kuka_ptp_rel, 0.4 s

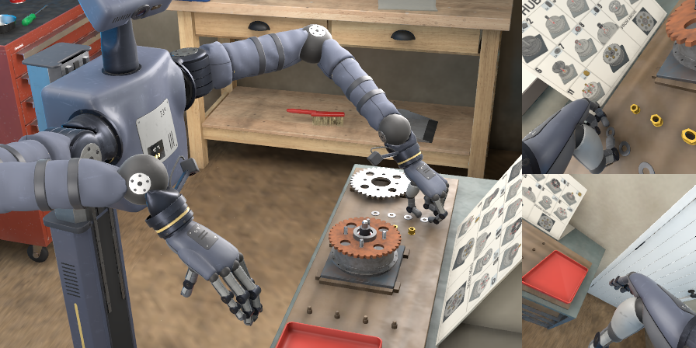R joints 5 107 4 118 -90 58 -147, 468 -396 1106, 0 0 -100, 100 0 0, 96, tips 15 -12 123, 21 106 124, 4 106 125, -13 107 122, -28 104 102. L joints 96 54 -121 88 77 -29 26, 622 304 872, 0 0 -100, -95 31 0, 9, tips 17 -30 107, 18 -64 107, 6 -44 65, -10 -42 58, -22 -41 52. Torso joints 692. Base. Camera 939 -1207 1826, -38 79 -48, 91 42 -4

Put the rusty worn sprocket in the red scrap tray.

R: PTP_REL {A1 0.10, A2 -0.05, A3 -0.08, A4 0.01, A5 -0.02, A6 0.03, A7 -0.03}
L: PTP_REL {A1 3.52, A2 1.64, A3 1.73, A4 2.04, A5 3.10, A6 -4.42, A7 -2.74}
L: GRIP(16.9)
L: SET_thumb({thumb_x 0.0, thumb_y 3.7, thumb_z 0.8})
L: SET_index({index_x -1.0, index_y -3.7, index_z -0.1})
L: SET_middle({middle_x 0.0, middle_y 0.8, middle_z 7.8})
L: SET_ring({ring_x 0.1, ring_y 1.4, ring_z 6.4})
L: SET_little({little_x 0.7, little_y 1.9, little_z 5.8})
